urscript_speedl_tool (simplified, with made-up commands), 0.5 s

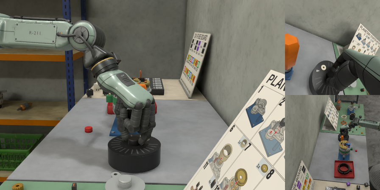R -16 258 609, 0 100 0, 85 0 -52, 12, tips 19 33 148, 21 77 150, 9 52 80, -13 49 71. Base. Camera 323, 0 25 97, 100 -2 0

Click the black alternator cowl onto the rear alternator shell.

speedl(in_tool([0.023, -0.016, -0.159, 0.00, 0.00, 0.00]), a=5)
rq_move(255)
set_thumb([0.000, 0.000, 0.000])
set_index([0.000, 0.000, 0.000])
set_middle([0.000, 0.002, -0.007])
set_ring([0.000, 0.002, -0.007])
set_base([0.000, 0.000, 0.000])
